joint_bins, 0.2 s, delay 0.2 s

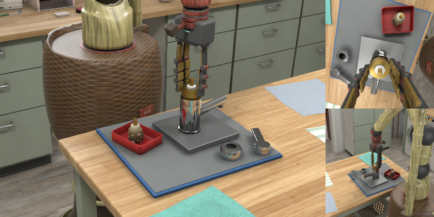R joints 13 -3 33 113 0 37 -100, 443 -93 154, 0 0 -100, -100 4 0, 48. Torso joints 255. Camera 1138 -1024 674, -58 68 -45, 76 65 2

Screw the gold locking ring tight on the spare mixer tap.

127 128 128 128 127 128 219 74 128
